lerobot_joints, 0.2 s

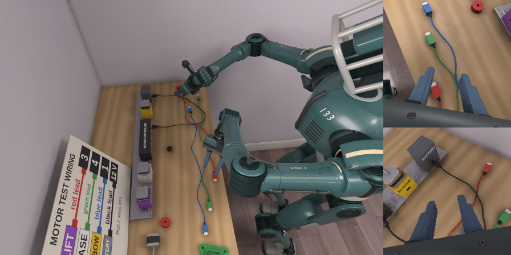R joints 80 42 -85 93 -140 82 83, 618 -276 135, 58 -34 -74, -49 -87 1, 34. L joints 96 12 -110 100 -104 102 154, 445 105 98, 25 53 -81, 91 -41 1, 40. Torso joints 364. Base. Camera 447 596 936, 9 -63 -77, -99 -11 -2
{"right_j1.pos": 79.9, "right_j2.pos": 42.4, "right_j3.pos": -84.8, "right_j4.pos": 92.8, "right_j5.pos": -139.6, "right_j6.pos": 82.4, "right_j7.pos": 83.0, "right_grip.pos": 31, "left_j1.pos": 96.5, "left_j2.pos": 12.3, "left_j3.pos": -110.2, "left_j4.pos": 100.4, "left_j5.pos": -103.5, "left_j6.pos": 101.9, "left_j7.pos": 153.7, "left_grip.pos": 36, "t1.pos": 364.0, "forward.pos": 0.0, "left.pos": 0.0, "turn_left.pos": 0.0}

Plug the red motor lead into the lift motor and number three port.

{"right_j1.pos": 79.7, "right_j2.pos": 42.2, "right_j3.pos": -85.3, "right_j4.pos": 86.3, "right_j5.pos": -140.8, "right_j6.pos": 83.7, "right_j7.pos": 86.4, "right_grip.pos": 31, "left_j1.pos": 96.4, "left_j2.pos": 10.0, "left_j3.pos": -112.0, "left_j4.pos": 99.5, "left_j5.pos": -102.6, "left_j6.pos": 101.4, "left_j7.pos": 156.4, "left_grip.pos": 36, "t1.pos": 362.8, "forward.pos": 0.1, "left.pos": 0.0, "turn_left.pos": 0.0}
